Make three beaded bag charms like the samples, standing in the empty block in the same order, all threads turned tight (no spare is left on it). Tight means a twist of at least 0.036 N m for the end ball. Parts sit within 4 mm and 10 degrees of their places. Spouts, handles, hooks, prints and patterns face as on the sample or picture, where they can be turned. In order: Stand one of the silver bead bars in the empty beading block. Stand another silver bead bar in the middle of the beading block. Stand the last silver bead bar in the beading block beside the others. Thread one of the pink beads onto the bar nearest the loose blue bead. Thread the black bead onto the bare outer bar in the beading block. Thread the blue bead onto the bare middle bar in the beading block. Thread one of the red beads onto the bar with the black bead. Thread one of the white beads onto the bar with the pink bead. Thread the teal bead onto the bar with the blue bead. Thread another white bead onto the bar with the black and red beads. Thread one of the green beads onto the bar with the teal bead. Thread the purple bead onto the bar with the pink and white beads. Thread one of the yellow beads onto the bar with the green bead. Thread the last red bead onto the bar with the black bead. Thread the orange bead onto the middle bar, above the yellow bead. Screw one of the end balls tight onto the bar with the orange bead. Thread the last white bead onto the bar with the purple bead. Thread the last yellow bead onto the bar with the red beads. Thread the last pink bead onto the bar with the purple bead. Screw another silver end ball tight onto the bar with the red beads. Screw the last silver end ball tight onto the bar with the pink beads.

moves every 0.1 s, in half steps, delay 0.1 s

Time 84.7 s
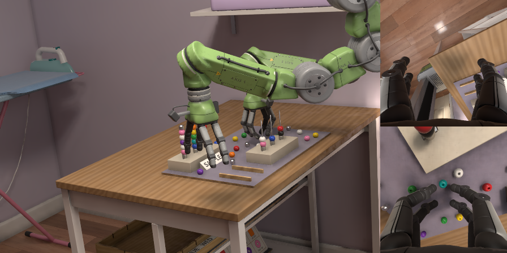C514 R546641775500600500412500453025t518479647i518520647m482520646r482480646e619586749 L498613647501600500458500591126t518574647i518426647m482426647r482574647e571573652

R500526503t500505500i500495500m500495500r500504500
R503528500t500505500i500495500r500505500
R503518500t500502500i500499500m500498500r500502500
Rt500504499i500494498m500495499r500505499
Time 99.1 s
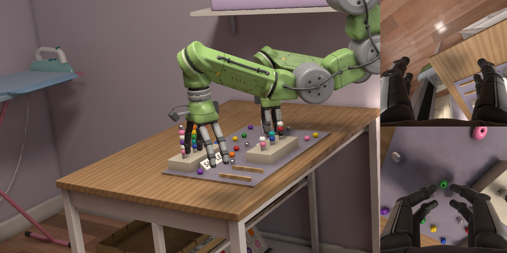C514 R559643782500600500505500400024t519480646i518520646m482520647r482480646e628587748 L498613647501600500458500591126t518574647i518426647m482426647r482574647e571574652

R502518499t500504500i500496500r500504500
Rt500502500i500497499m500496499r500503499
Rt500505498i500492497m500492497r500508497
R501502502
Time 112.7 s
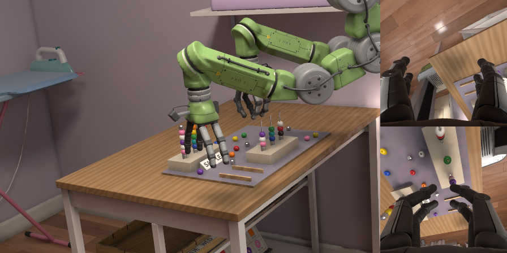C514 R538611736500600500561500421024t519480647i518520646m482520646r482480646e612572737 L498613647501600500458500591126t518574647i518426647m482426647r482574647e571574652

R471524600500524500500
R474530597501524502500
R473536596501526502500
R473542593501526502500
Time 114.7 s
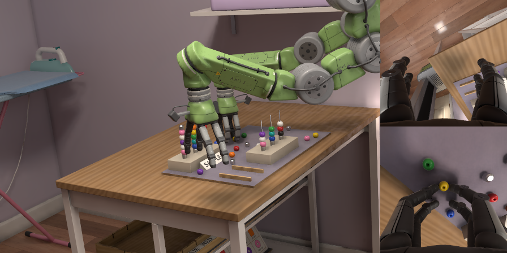C514 R521646787500600500523500403018t519484647i518518646m482517646r482483646e592570760 L498613647501600500458500591126t518574647i518426647m482426647r482574647e571574652

Rt500504498i500493498m500494498r500506498
Rt500506498i500492497m500493497r500507497
Ri500491497
Rm500496499
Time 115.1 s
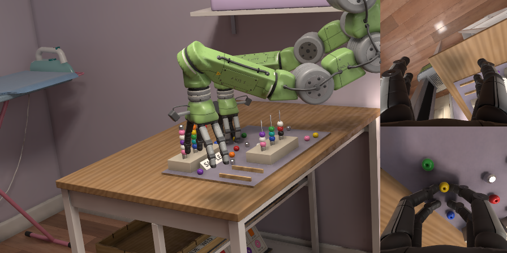C514 R521647787500600500523500403015t519486646i518517646m482512645r482488645e592570760 L498613647501600500458500591126t518574647i518426647m482426647r482574647e571574652

hold
Rr500501500
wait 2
R509480491500498500500
R516458478500496500500
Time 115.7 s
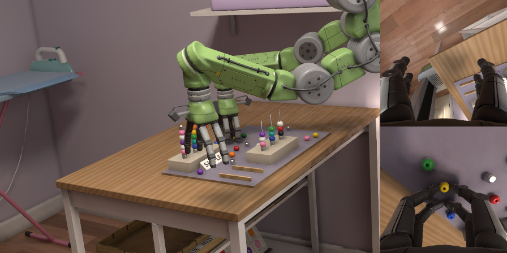C514 R521647788500600500523500403015t519486646i518517646m482509644r482492644e592570760 L498613647501600500458500591126t518574647i518426647m482426647r482574647e571574652

R527438459501492502500
R540428439500486500500
R545424426499478498500
R547426422499474498500
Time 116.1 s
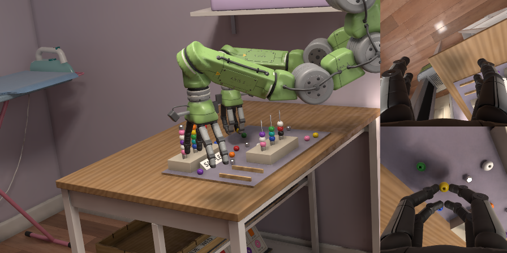C514 R526636780499600501528501404015t519486646i518517646m482508644r482492644e600576754 L498613647501600500458500591126t518574647i518426647m482426647r482574647e571574652

R549432421499474498500
R551436419499472498500
R549440418499472498500
R551444414499474498500
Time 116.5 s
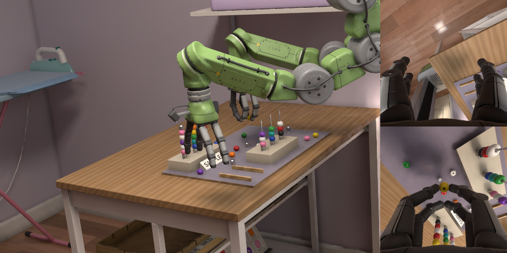C514 R536621763499600501546501411015t519486646i518517646m482508644r482492644e610577746 L498613647501600500458500591126t518574647i518426647m482426647r482574647e571574652

R553448413499478498500
R553456415499482498500
R543480432498488497500
R529500455498494497500
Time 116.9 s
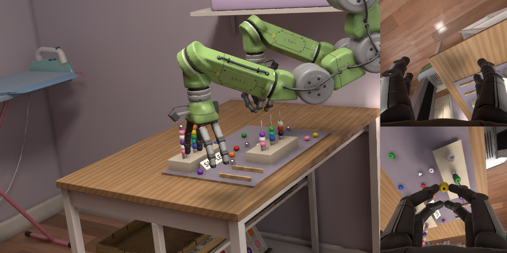C514 R546611745498600501560502420015t519486646i518517646m482508644r482492644e619574739 L498613647501600500458500591126t518574647i518426647m482426647r482574647e571574652

R515506477
hold
R502500499
hold
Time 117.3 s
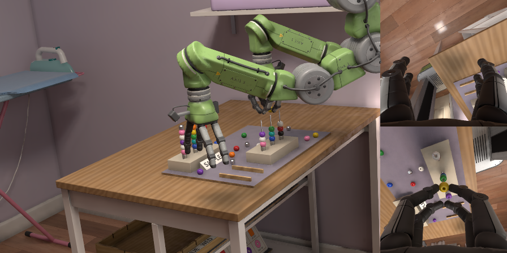C514 R550611739500600500562500421015t519486646i518517646m482508644r482492644e623575737 L498613647501600500458500591126t518574647i518426647m482426647r482574647e571574652

R503500500
R502508503
R502520503
R501530502e503514500
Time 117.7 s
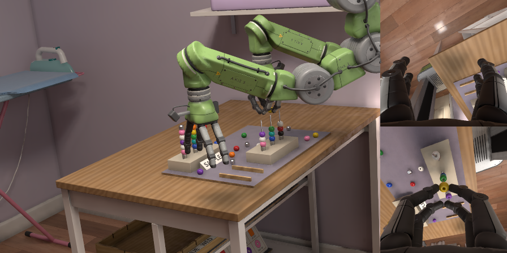C514 R550612739500600500562500421015t519486646i518517646m482508644r482492644e622575737 L498613647501600500458500591126t518574647i518426647m482426647r482574647e571574652

R501538502e504514499
R503542500
R504542499t500504498i500494498
R503524500t500501500i500498500
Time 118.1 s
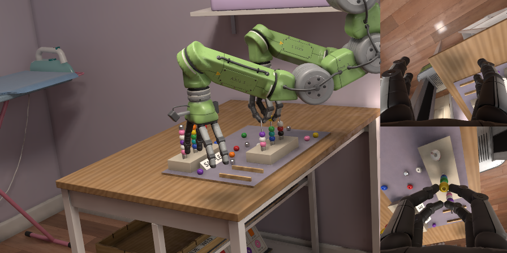C514 R549620739500600500562500421015t519486646i518517646m482508644r482492644e623579737 L498613647501600500458500591126t518574647i518426647m482426647r482574647e571574652

Rt500499500i500501500m500501500r500499500
Rt500499500i500501500m500502500r500498500
Rt500498500i500502500m500503500r500497500
Rt500498500i500502500m500503500r500497500
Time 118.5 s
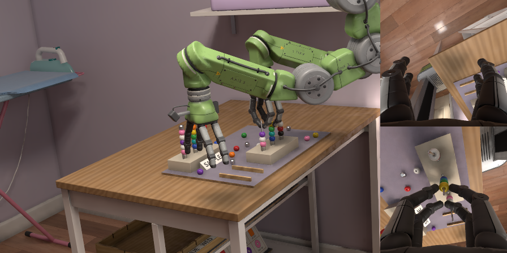C514 R549623739500600500562500421018t519484647i518518646m482509644r482491644e624581737 L498613647501600500458500591126t518574647i518426647m482426647r482574647e571574652

Rt500497500i500503500m500504500r500496500
R502500499t500497500m500506502r500494502
Ri500501500m500507502r500493502
Rm500506502r500494502
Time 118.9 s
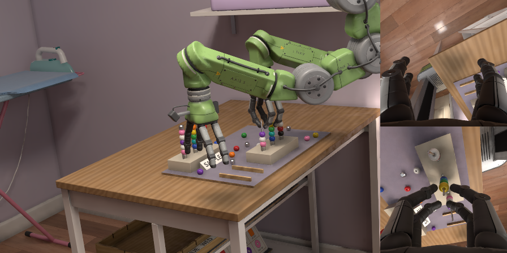C514 R549623739500600500562500421023t519481647i518521646m482513644r482487644e624581737 L498613647501600500458500591126t518574647i518426647m482426647r482574647e571574652

Rm500504501r500495501
Rr500497501
Rm500502501
hold
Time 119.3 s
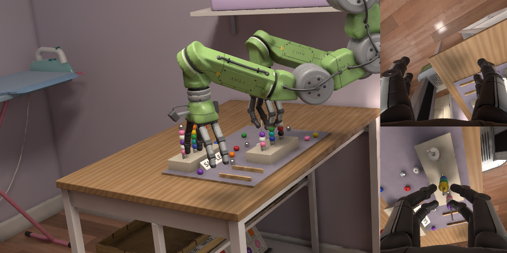C514 R549623739500600500562500421025t519480647i518521646m482520646r482480646e624581737 L498613647501600500458500591126t518574647i518426647m482426647r482574647e571574652

hold
R503476500500496500500
R500452503500492500500
R490440510500480500500
R475446520500466500500e470446507 Le498502501
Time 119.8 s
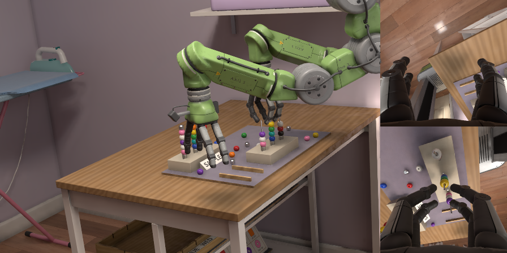C514 R549618739500600500564500423025t519480647i518521646m482520647r482480646e623578737 L498613647501600500458500591126t518574647i518426647m482426647r482574647e571574652

R452480537500450500500
R432522549501436502500
R428558551500428500500
R432576549501424502500
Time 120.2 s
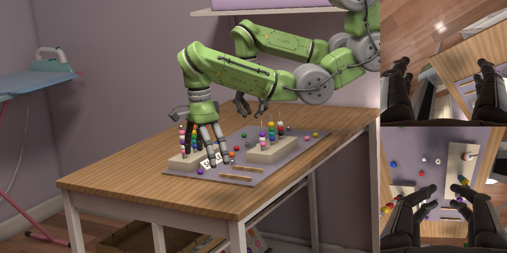C514 R538616747501600500589499455025t519480647i518521646m482520647r482480646e614570740 L498613647501600500458500591126t518574647i518426647m482426647r482574647e571575652

R444590542500428503500
R456594534500438503500
R472582520501460504500
R487562509501482504500
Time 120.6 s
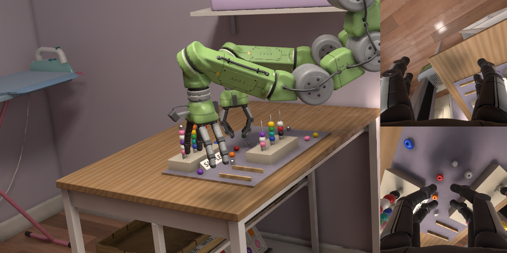C514 R526634756502600500600498501025t519480647i518521646m482520647r482480646e603571744 L498613647501600500458500591126t518574647i518426647m482426647r482574647e571575652

R498534504501494504500
hold
R503502500
hold
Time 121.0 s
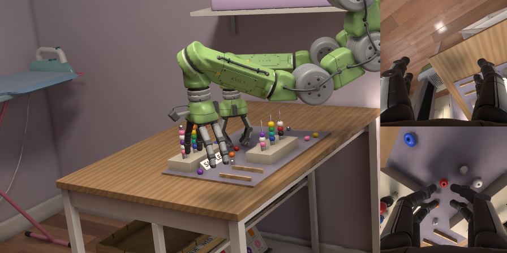C514 R525640756500600500600500506025t519480647i518521646m482520647r482480646e601573745 L498613647501600500458500591126t518574647i518426647m482426647r482574647e571575652

R503502500e498514501
R503512500e498516501
R504524499t500503500i500498500m500497500r500502500e497512500
R503526500500502500500t500505500i500496500m500495500r500504500
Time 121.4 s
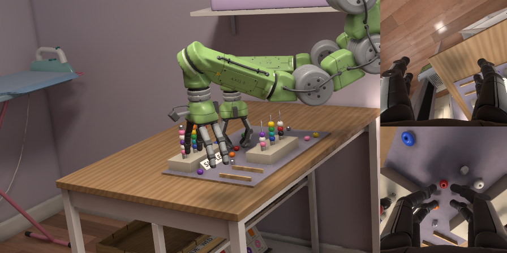C514 R525643756500600500600500506024t519480647i518521646m482520647r482480646e602575745 L498613647501600500458500591126t518574647i518426647m482426647r482574647e571575652

R503528500t500505500i500496500m500495500
R503516500i500496500m500496500r500504500
Rt500502499m500497499
Rt500505498i500493497m500492497r500506498
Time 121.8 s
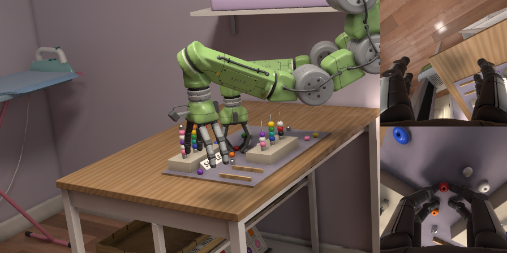C514 R525647756500600500600500505017t519484647i518518647m482516647r482484646e601576745 L498613647501600500458500591126t518574647i518426647m482426647r482574647e571575652

Rt500506497i500493497r500506497
Rt500507498i500492497m500493498r500506498
Rt500506498
hold
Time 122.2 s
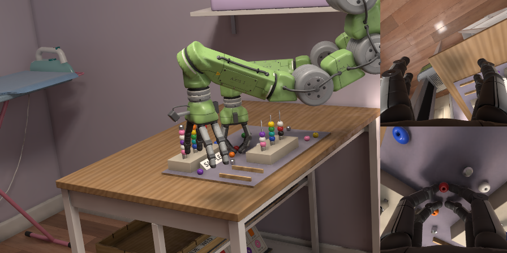C514 R525647756500600500600500505015t519485646i518517646m482508644r482490644e601576745 L498613647501600500458500591126t518574647i518426647m482426647r482574647e571575652

R504502499
hold
R504498499
R507482500500498500500
R513462498500496500500
R529434496500486500500
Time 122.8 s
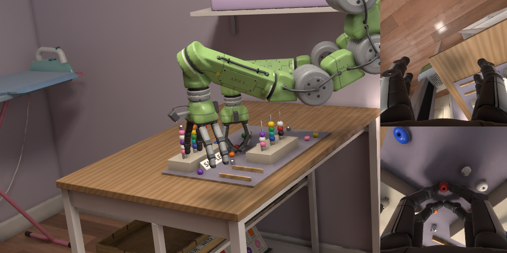C514 R526645756500600500600500506015t519486646i518517646m482507644r482491644e602576744 L498613647501600500458500591126t518574647i518426647m482426647r482574647e571575652

R550418494500476500500
R570412491500468500500
R581416489499462498500
R588422489499460498500
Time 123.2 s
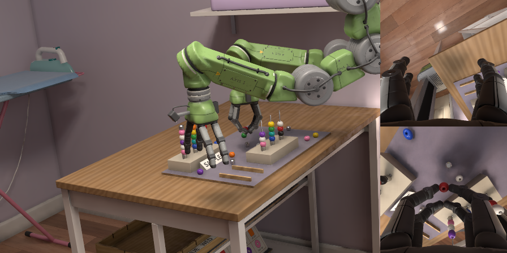C514 R537628754499600501597501524015t519486646i518517646m482507644r482491644e611576743 L498613647501600500458500591126t518574647i518426647m482426647r482574647e571575652

R592430488500460497500
R596438486500464497500
R591448486499470496500
R576468490499480496500
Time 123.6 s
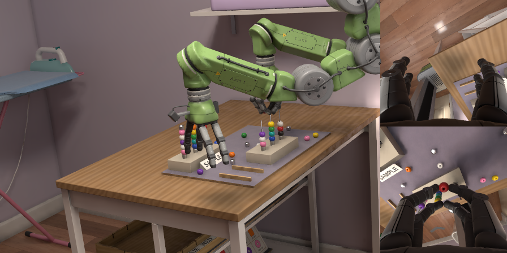C514 R555614751498600500587501549015t519486646i518517646m482507644r482491644e628572740 L498613647501600500458500591126t518574647i518426647m482426647r482574647e571575652

R554486493e540498494
R529496496e518506497
R510500500
hold
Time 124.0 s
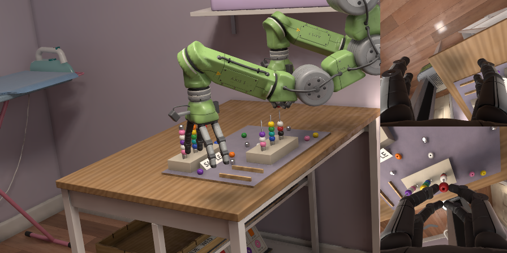C514 R565611750499600500584500554015t519486646i518517646m482507644r482491644e638571739 L498613647501600500458500591126t518574647i518426647m482426647r482574647e571575652

hold
R504510499
R504520499
R502532499
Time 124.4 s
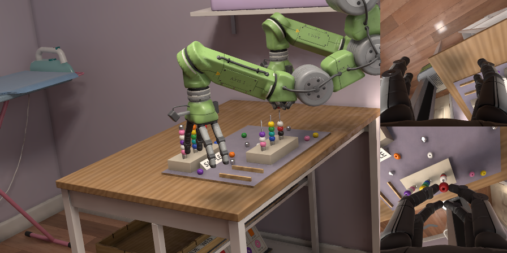C514 R565613750500600500584500554015t519486646i518517646m482507644r482491644e638571739 L498613647501600500458500591126t518574647i518426647m482426647r482574647e571575652

R502538499
R503542500
R503540500t500504499i500494499
R503524500t500501500i500498500
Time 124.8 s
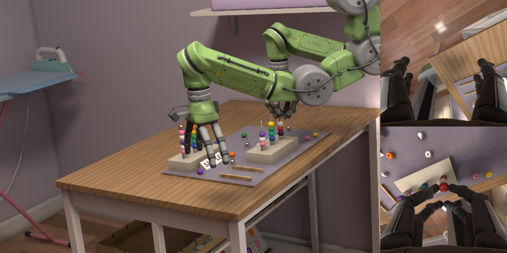C514 R565620750501600500584500554015t519486646i518517646m482507644r482491644e638576739 L498613647501600500458500591126t518574647i518426647m482426647r482574647e571575652

R503508500t500499500i500501500m500501500r500499500
Rm500502500r500498500
Rt500498499i500502499m500503500r500497500
Rt500498499i500502499m500503500r500497500
Rt500497500i500503500m500504500r500496500
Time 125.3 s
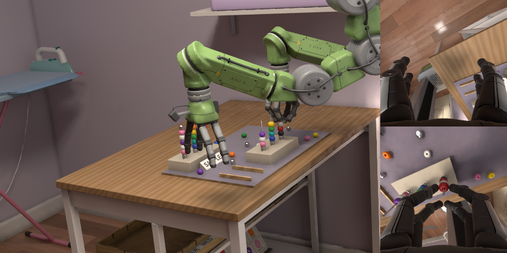C514 R565623750500600500584500554018t519484646i518518646m482509644r482490644e639577739 L498613647501600500458500591126t518574647i518426647m482426647r482574647e571575652

Rm500507501r500494501
Rt500498501i500501501m500508502r500493502
Rm500507502r500494502
hold
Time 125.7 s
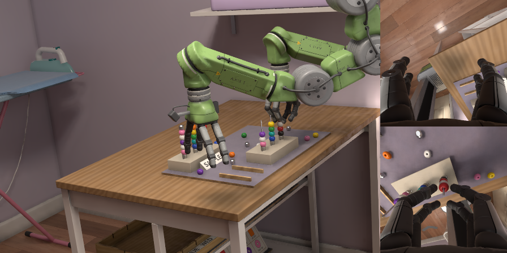C514 R565623750500600500584500554024t519481646i518521646m482515645r482484645e639577739 L498613647501600500458500591126t518574647i518426647m482426647r482574647e571575652

Rm500503501r500498501
Rr500498501
R503496500
R503478500500498500500
R497458500500496500500
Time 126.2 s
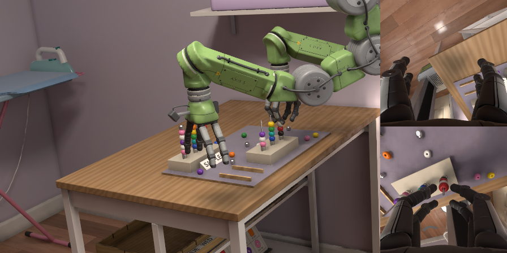C514 R565623750500600500584500554024t519480647i518521647m482520646r482480647e639577739 L498613647501600500458500591126t518574647i518426647m482426647r482574647e571575652

R482442496500492500500
R461440494500488500500
R436468489500482500500
R416506486500476500500
